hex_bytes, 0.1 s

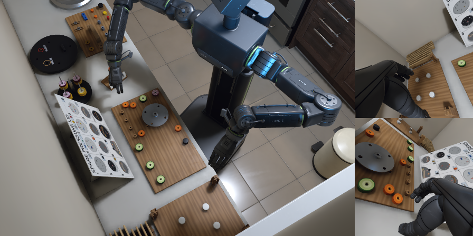R -253 1407 920, -1 100 0, 8 0 -100, 51, tips 13 7 105, 20 71 105, 6 71 106, -9 34 56, -18 33 50. L 181 1199 481, 0 100 0, 63 0 77, 81, tips 13 10 103, 18 -89 104, 3 -90 105, -11 -90 102, -24 -88 86. Base. Camera 1515, 2 88 47, 100 -2 0

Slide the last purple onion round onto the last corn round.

8F68258387FD80171A5E0800800800800800800800800800800800800800800800800800800800800800000800800800800800800800800800800800800800800800800800800
